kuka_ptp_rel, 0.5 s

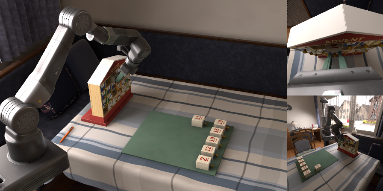R joints 1 55 57 33 83 -119, 643 61 216, -20 55 -81, 94 34 0, 21. Torso joints 499. Base. Camera -462 -1225 1134, 60 61 -52, 69 -72 -5

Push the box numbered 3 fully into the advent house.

PTP_REL {A1 -1.67, A2 -0.88, A3 1.78, A4 0.53, A5 -1.60, A6 0.80}
